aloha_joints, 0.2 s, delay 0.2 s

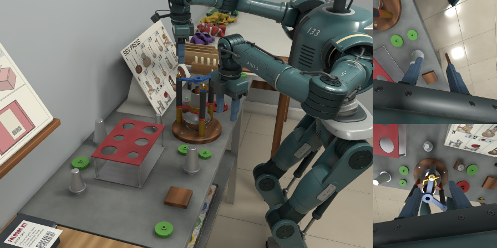R joints 101 12 -82 66 95 -103 51, 537 -49 288, 1 0 -100, 7 -100 0, 56. L joints 101 56 -90 114 99 -96 -88, 410 234 222, 0 0 -100, -57 82 0, 50. Torso joints 386. Base. Camera 598 1271 828, -5 -85 -53, -100 6 1
[1.767, 0.985, -1.578, 1.985, 1.735, -1.668, -1.527, 0.45, 1.762, 0.213, -1.429, 1.143, 1.663, -1.806, 0.884, 0.51, 0.386, 0.000, 0.000, 0.000]

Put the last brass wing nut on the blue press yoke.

[1.767, 0.985, -1.579, 1.986, 1.734, -1.667, -1.527, 0.45, 1.695, 0.417, -1.428, 1.420, 1.642, -1.737, 0.455, 0.51, 0.386, 0.000, 0.000, 0.000]
